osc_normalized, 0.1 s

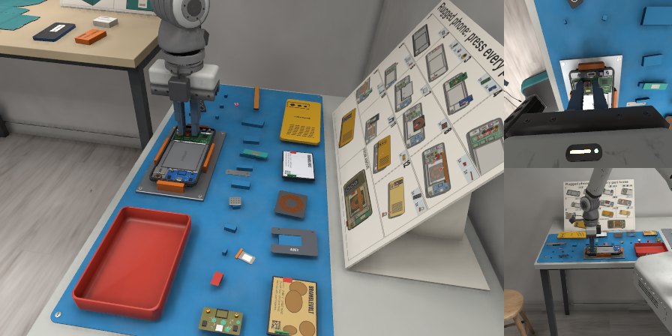R 501 259 38, 0 -1 -100, 95 -30 0, 15. Camera 502 -311 407, 17 75 -64, 98 -18 5

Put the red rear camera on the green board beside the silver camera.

[0.001, 0.000, 0.012, 0.000, 0.000, 0.000, 0.73]
